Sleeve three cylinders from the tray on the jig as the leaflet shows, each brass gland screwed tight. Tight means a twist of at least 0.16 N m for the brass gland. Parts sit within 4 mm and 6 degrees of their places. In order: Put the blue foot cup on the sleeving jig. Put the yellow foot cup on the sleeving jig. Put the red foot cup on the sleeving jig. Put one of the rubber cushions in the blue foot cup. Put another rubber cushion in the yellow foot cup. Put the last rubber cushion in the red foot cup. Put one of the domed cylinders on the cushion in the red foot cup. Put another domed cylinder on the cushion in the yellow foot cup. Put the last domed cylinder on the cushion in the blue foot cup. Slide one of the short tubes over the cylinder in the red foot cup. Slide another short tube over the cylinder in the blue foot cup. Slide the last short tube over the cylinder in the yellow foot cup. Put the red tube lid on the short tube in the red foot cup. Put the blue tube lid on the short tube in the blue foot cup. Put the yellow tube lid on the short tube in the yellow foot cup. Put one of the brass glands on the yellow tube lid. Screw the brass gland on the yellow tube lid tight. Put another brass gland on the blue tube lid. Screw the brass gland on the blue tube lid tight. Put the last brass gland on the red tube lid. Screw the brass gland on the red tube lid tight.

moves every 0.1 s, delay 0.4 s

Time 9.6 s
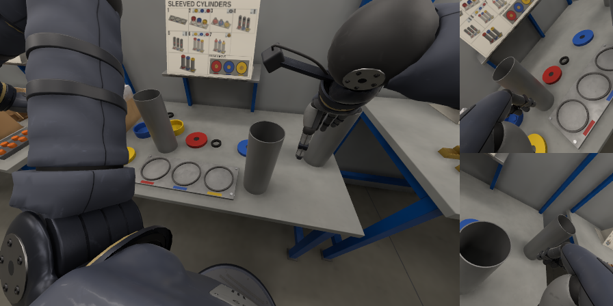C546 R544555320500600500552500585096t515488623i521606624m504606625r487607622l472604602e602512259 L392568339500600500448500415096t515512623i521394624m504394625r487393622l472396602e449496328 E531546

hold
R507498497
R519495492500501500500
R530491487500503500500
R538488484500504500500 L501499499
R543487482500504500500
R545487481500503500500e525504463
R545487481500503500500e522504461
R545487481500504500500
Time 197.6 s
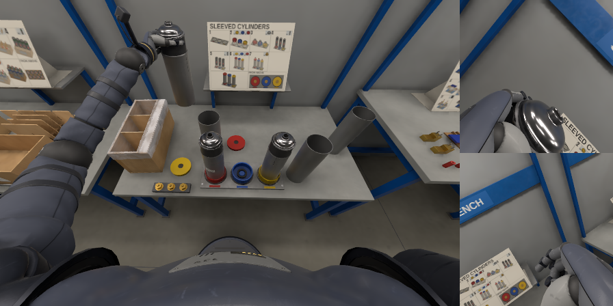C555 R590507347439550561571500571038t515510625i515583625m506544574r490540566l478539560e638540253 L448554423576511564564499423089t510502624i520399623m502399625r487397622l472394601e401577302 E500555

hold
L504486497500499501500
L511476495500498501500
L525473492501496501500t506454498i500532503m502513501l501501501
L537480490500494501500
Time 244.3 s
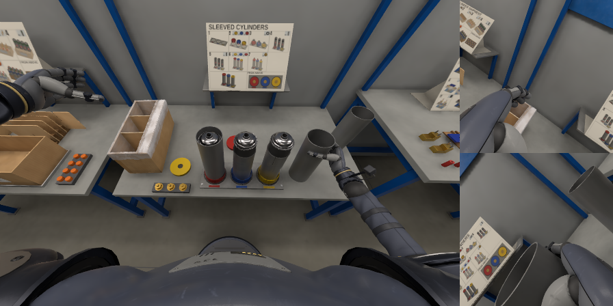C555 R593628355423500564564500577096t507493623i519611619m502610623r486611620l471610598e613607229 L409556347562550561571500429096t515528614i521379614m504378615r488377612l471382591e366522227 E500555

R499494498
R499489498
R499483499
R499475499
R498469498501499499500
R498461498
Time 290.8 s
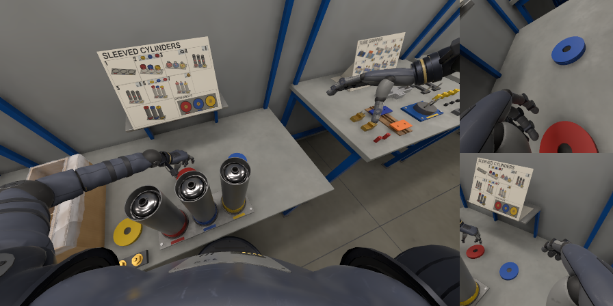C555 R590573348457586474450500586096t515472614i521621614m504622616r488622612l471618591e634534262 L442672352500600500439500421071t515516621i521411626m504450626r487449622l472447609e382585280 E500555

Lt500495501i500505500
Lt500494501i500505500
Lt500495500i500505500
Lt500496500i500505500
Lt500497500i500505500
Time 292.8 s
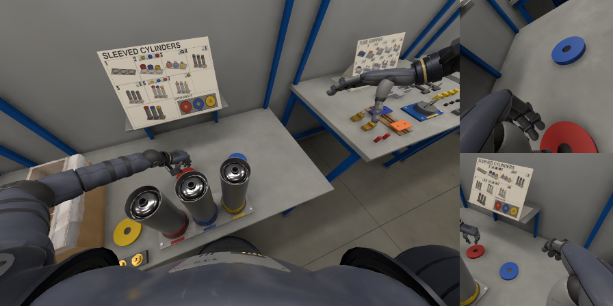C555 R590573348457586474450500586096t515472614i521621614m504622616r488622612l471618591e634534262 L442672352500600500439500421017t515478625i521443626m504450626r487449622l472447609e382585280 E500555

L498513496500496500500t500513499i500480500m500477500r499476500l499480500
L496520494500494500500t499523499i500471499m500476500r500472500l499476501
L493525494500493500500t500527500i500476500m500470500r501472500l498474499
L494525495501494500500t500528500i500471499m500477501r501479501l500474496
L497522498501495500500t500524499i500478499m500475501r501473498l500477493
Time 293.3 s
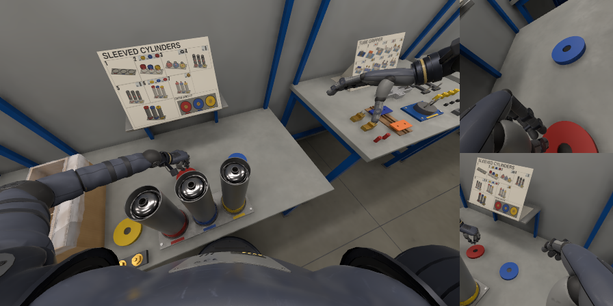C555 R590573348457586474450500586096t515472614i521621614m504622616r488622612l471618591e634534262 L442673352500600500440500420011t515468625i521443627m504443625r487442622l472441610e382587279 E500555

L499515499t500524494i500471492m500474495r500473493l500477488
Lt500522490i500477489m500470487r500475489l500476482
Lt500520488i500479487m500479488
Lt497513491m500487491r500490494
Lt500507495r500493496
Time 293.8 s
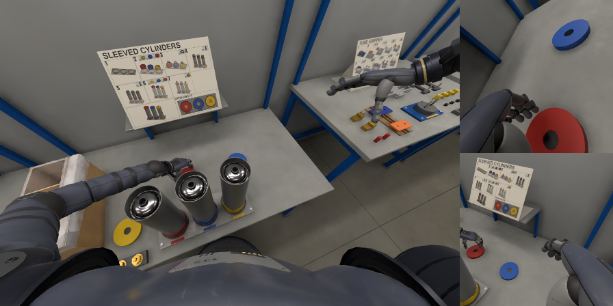C555 R590573348457586474450500586096t515472614i521621614m504622616r488622612l471618591e634534262 L440686350501600500450500414092t515508624i521400625m504402627r488399622l471400605e386595276 E500555

Lr500495497
L500505500
L499513499502500499500
L500517499
L500516500501500499500
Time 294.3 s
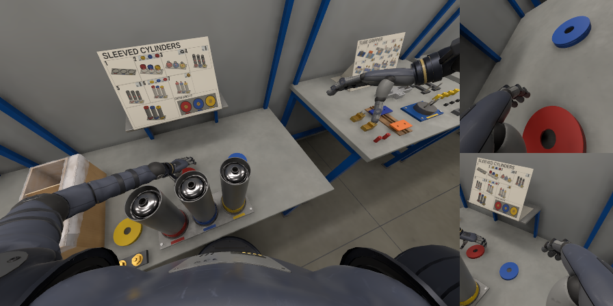C555 R590573348457586474450500586096t515472614i521621614m504622616r488622612l471618591e634534262 L440686349500600500450500414096t514531611i521376612m504375613r487376610l471380590e386595276 E500555

L500514500
L500512500
L500508500
hold
hold
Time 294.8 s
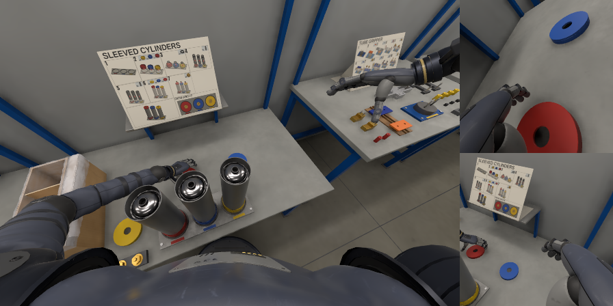C555 R590573348457586474450500586096t515472614i521621614m504622616r488622612l471618591e634534262 L440693349502600502450503414096t515532611i521375611m504374612r487374609l471380590e388598276 E500555

Lt500499500r500501501l500501501
Lt500494504i500504504m500505504r500506504l501505505
Ll501505505
Lt500496503i500505504m500505504r500506504l500505505
Li500507505m500505504r500504503l500505504
Lt500499500i500507504m500505503r500504503l500505504
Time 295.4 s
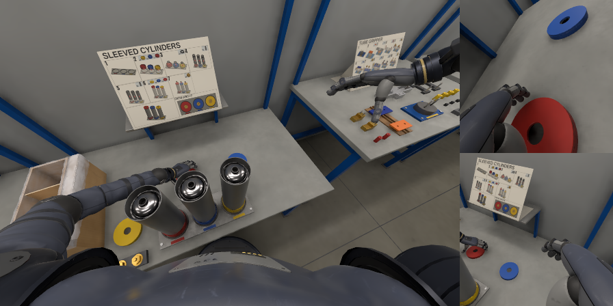C555 R590573348457586474450500586096t515472614i521621614m504622616r488622612l471618591e634534262 L440696349502600502450503414096t515532611i521376611m504375612r487375610l471381591e390600277 E500555

Lt500498501i500507504m500505504r500504503l500504503
Lt500497502i500506503m500505503r500504503l500504503
Lt500496503i500504503m500505503r500505503l500504503
Lt500495503i500499499m500506503r500505503l500506504
Lt500495503m500505503r500505503l500506503
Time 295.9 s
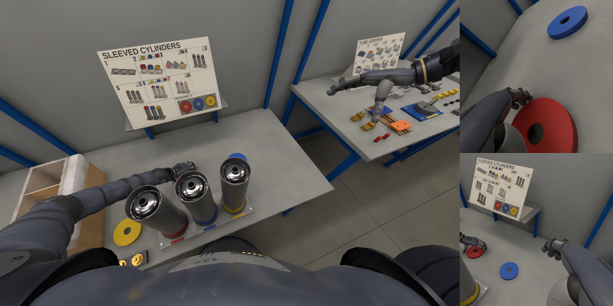C555 R590573348457586474450500586096t515472614i521621614m504622616r488622612l471618591e634534262 L440696349502600502450503414096t515526615i521385619m504383619r487383615l472390598e390600276 E500555

Lt500497502m500505503r500505503l500504503
Lt500498501i500503502m500500499r500504502l500499499
Lt500493502i500506503m500502499
Lt500488503i500509504m500503500l500498499
Lt500488503m500505501
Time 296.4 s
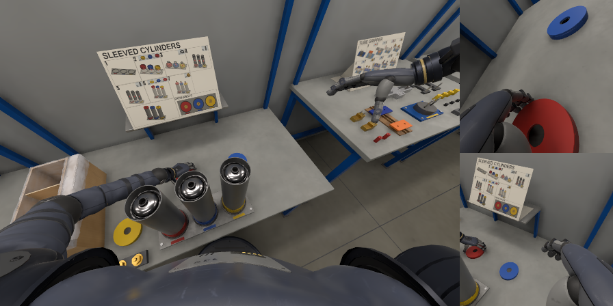C555 R590573348457586474450500586096t515472614i521621614m504622616r488622612l471618591e634534262 L440696349502600502450503414096t515521619i521387619m504389623r488390620l472398603e390600276 E500555

Lt499490503r500503501
Lt499492502i499509503m500507501r500504501
hold
Lt498492501
L500495500500500500500
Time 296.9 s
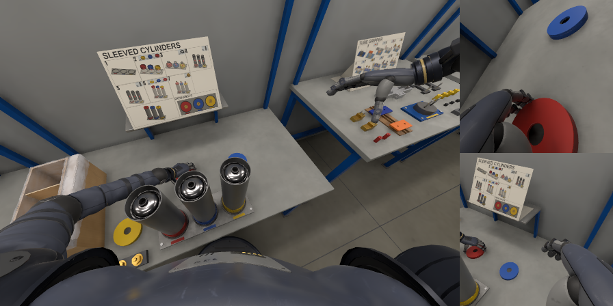C555 R590573348457586474450500586096t515472614i521621614m504622616r488622612l471618591e634534262 L440696349502600502450503414096t516517620i521388621m504388623r487392621l472396602e390600277 E500555

L500485500499501501500
L500473501498502501500
L500462500499504501500
L502455498500506500500
L503451497500508500500t497493502i500509503
L504449496500509500500e482466504
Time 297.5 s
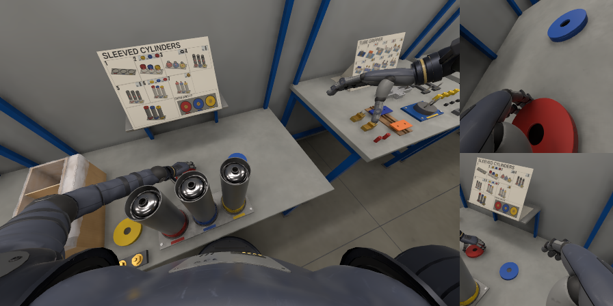C555 R590573348457586474450500586096t515472614i521621614m504622616r488622612l471618591e634534262 L440690349500600500448501414096t516517620i521388621m504388623r487393621l472396602e387596277 E500555

L506448495499509500500e484467503
L508448494499510500500
L510449493499510500500
L512449492500510500500
L514449491500510499500
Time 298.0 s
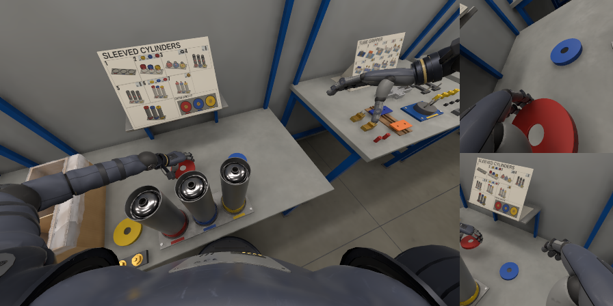C555 R590573348456586474450500586096t515472614i521621614m504622616r488622612l471618591e634534262 L441666348500600501438501422096t515518620i521389621m504389623r487393621l472396602e378583277 E500555

L515450490499510499500
L516451490499510500500
L517452489500510500500
L517452488500509500500e499483505
L517453485499509500500t497493501i500508503r501504501
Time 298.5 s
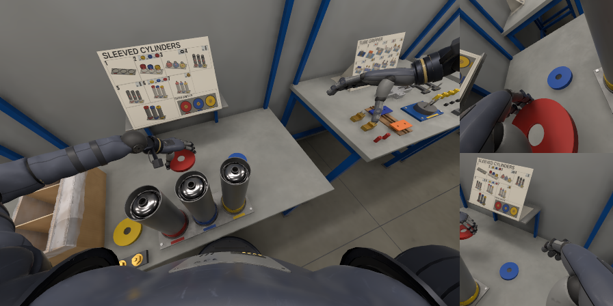C555 R590573348457586474450500586096t515472614i521621614m504622616r488622612l471618591e634534262 L448635343500600501423501437096t515518620i521389621m504389623r487393621l472396602e372568276 E500555

L517455481499510500500
L518460475500510500500
L518467470500510500500
L515478470499509500500
L511488474499507500500t499494502
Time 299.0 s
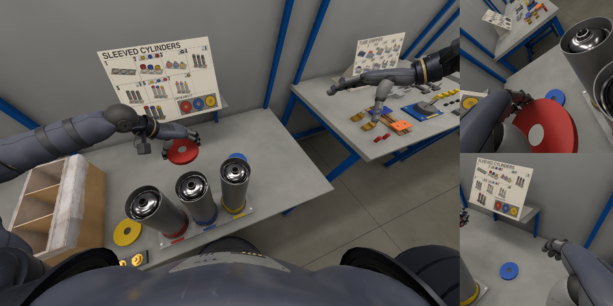C555 R590573348457586474450500586096t515472614i521621614m504622616r488622612l471618591e634534262 L458609335500600501412500452096t514518620i521389621m504389623r487393621l472396602e371560278 E500555

L507494483
L502498494500501499500
hold
L500500500
hold
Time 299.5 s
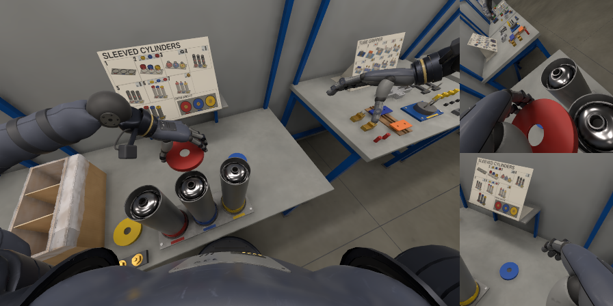C555 R590573348456586474450500586096t515472614i521621614m504622616r488622612l471618591e634534262 L465598321499600501406500465096t514519620i521389621m504389623r488393621l472396602e371557279 E500555

B499500505
B495500517
B491500534
R497499499 L498499498500500500500t500493501i499507502r500504501 B488499549
R496498499 L497499498 B485499559
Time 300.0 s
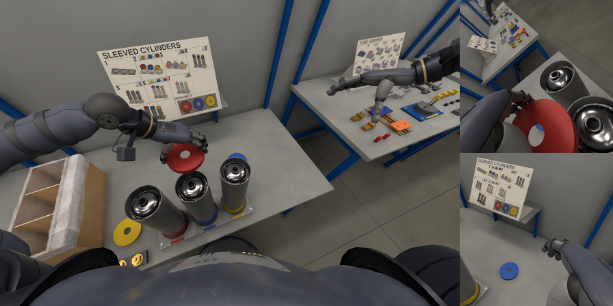C555 R590573348457586474450500586096t515472614i521621614m504622616r488622612l471618591e634534262 L465598320500600501406501465096t514519620i521389621m504389623r488393621l472396602e371557278 E500555

B483499564
B483499564
B484499560
B486499552
B490500539
